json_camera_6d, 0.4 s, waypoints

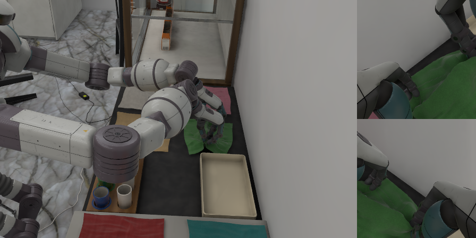R 121 76 1387, -4 81 58, 100 1 7, 0, tips 19 45 154, 30 60 154, 6 61 154. L 135 13 1547, -4 81 58, -99 -12 9, 52, tips 22 -21 153, 30 -92 154, 6 -95 155. Base. Camera 927, 5 -81 -58
{"right": {"position": [0.121, 0.076, 1.387], "rotation": [-0.049, -0.586, 0.809, 0.998, 0.007, 0.066], "gripper": 0.000, "thumb": [0.019, 0.045, 0.154], "index": [0.030, 0.060, 0.154], "middle": [0.006, 0.061, 0.154]}, "left": {"position": [0.135, 0.013, 1.547], "rotation": [-0.140, 0.572, -0.808, -0.989, -0.118, 0.088], "gripper": 0.052, "thumb": [0.022, -0.021, 0.153], "index": [0.030, -0.092, 0.154], "middle": [0.006, -0.095, 0.155]}, "base": [0.000, 0.000, 0.000]}

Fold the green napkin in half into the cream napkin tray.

{"right": {"position": [0.121, 0.076, 1.388], "rotation": [-0.049, -0.586, 0.809, 0.998, 0.007, 0.066], "gripper": 0.000, "thumb": [0.025, 0.075, 0.142], "index": [0.028, 0.043, 0.147], "middle": [0.007, 0.052, 0.149]}, "left": {"position": [0.134, 0.015, 1.549], "rotation": [-0.140, 0.570, -0.809, -0.989, -0.121, 0.085], "gripper": 0.036, "thumb": [0.022, -0.034, 0.153], "index": [0.030, -0.082, 0.155], "middle": [0.006, -0.100, 0.154]}, "base": [0.000, 0.000, 0.000]}
